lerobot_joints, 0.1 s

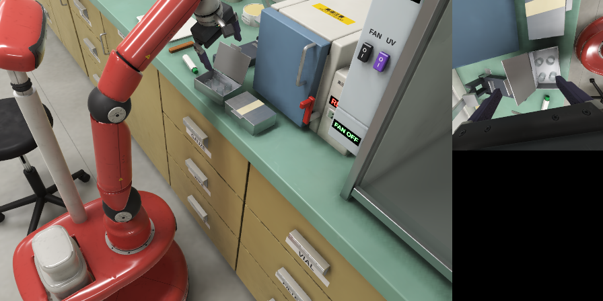R joints 20 -1 17 52 5 106 80, 428 5 982, 38 6 -92, -91 -16 -39, 110. Torso joints 129. Camera -95 -711 1505, 43 55 -72, 81 -58 4
{"j1.pos": 20.0, "j2.pos": -0.6, "j3.pos": 17.4, "j4.pos": 52.3, "j5.pos": 5.0, "j6.pos": 105.7, "j7.pos": 80.0, "grip.pos": 100, "t1.pos": 128.8}

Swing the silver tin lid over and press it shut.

{"j1.pos": 20.1, "j2.pos": -1.8, "j3.pos": 17.1, "j4.pos": 56.8, "j5.pos": 5.4, "j6.pos": 102.3, "j7.pos": 79.5, "grip.pos": 100, "t1.pos": 128.8}
